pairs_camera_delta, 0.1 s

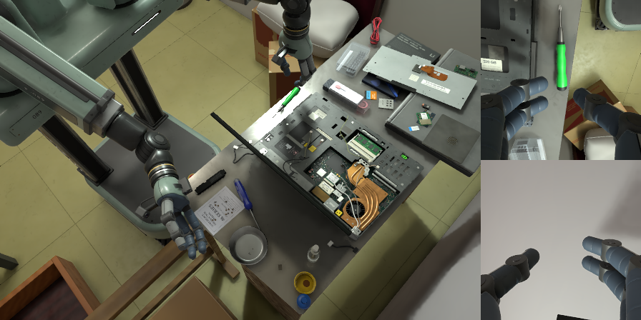R -96 161 669, 40 76 -50, 32 40 86, 45, tips 0 -32 146, 12 31 147, -12 30 147. L 142 -227 951, 10 48 87, -72 -57 39, 26, tips 0 22 146, 12 -22 147, -12 -21 147. Camera 828, -10 -48 -87

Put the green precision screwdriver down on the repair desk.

R: grip=+1 thumb thumb_x=+0 thumb_y=+0 thumb_z=+0 index index_x=+0 index_y=+0 index_z=+0 middle middle_x=+0 middle_y=+1 middle_z=+0 | L: position x=-5 y=-25 z=-44 rotation rx=+0.1 ry=-0.1 rz=+0.0 grip=-1 thumb thumb_x=+0 thumb_y=+1 thumb_z=+0 index index_x=+0 index_y=+1 index_z=+0 middle middle_x=+0 middle_y=+0 middle_z=+0
